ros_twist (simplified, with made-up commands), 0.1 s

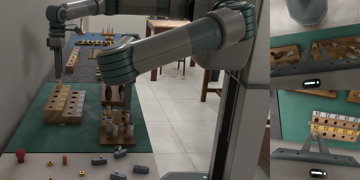R 702 -110 121, 0 0 -100, -1 100 0, 28. L 404 55 46, 0 0 -100, -1 100 0, 35. Base. Camera 489 1169 522, -10 -93 -34, -100 8 5

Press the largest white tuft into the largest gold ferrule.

right_twist: {linear: {x: -0.005, y: 0.000, z: 0.004}, angular: {x: 0.00, y: 0.00, z: 0.00}}
right_gripper: {position: 0.015}
left_twist: {linear: {x: -0.005, y: 0.000, z: 0.002}, angular: {x: 0.00, y: 0.00, z: 0.00}}
left_gripper: {position: 0.035}
cmd_vel: {linear: {x: 0.000, y: 0.000}, angular: {z: 0.00}}
